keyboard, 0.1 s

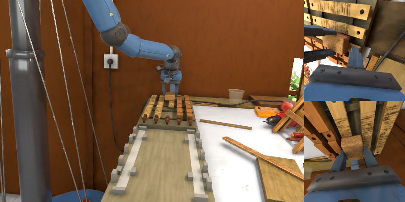R 104 267 1294, 4 91 42, -100 1 9, 50. L 121 284 1363, -4 89 -46, 8 46 89, 0. Base. Camera 349, 1 24 97, 100 -4 0

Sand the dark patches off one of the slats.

R> a1 s21 x10
